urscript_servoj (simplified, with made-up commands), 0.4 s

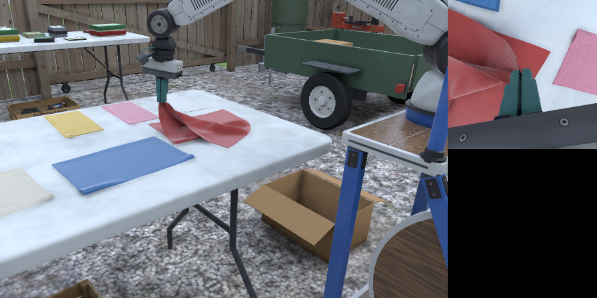R joints -41 56 63 -1 57 -79, 840 486 838, 8 4 -100, 86 50 9, 2. Camera -160 1045 1159, 71 -58 -40, -62 -78 2
servoj([-0.7107, 0.9709, 1.0953, -0.0214, 0.9912, -1.3796])
rq_move(251)

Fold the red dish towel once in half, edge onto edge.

servoj([-0.6928, 1.1458, 0.9239, -0.0027, 0.9682, -1.6191])
rq_move(255)
